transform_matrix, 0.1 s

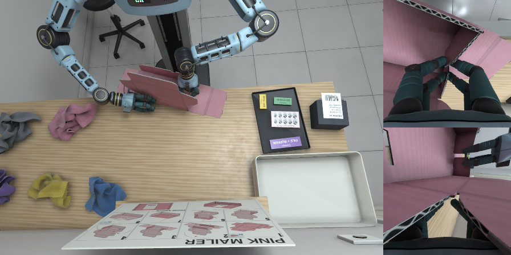R 441 -68 846, 9 92 -38, 6 37 93, 15, tips 18 -15 131, 19 16 132, -19 15 131, -19 -15 131. L 396 110 851, 18 0 -98, 2 100 0, 0, tips 17 6 129, 19 -7 126, -19 -7 131, -19 5 129. Base. Camera 829 186 1793, -27 -7 -96, 3 100 -9
right matrix: -0.994 0.056 0.091 0.441 0.105 0.375 0.921 -0.068 0.018 0.925 -0.378 0.846; gripper: 0.015; thumb: 0.018 -0.015 0.131; index: 0.019 0.016 0.132; middle: -0.019 0.015 0.131; ring: -0.019 -0.015 0.131
left matrix: -0.984 0.018 0.177 0.396 0.018 1.000 -0.001 0.110 -0.177 0.002 -0.984 0.851; gripper: 0.000; thumb: 0.017 0.006 0.129; index: 0.019 -0.007 0.126; middle: -0.019 -0.007 0.131; ring: -0.019 0.005 0.129
base: 0.000 0.000 0.000

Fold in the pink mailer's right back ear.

right matrix: -1.000 0.020 0.021 0.437 0.027 0.375 0.927 -0.126 0.011 0.927 -0.375 0.848; gripper: 0.017; index: 0.019 0.017 0.133; middle: -0.019 0.014 0.131; ring: -0.019 -0.014 0.131
left matrix: -0.986 0.006 0.167 0.397 0.006 1.000 0.000 0.111 -0.167 0.001 -0.986 0.848; thumb: 0.018 -0.022 0.109; index: 0.019 0.026 0.101; middle: -0.019 0.035 0.093; ring: -0.019 -0.034 0.094
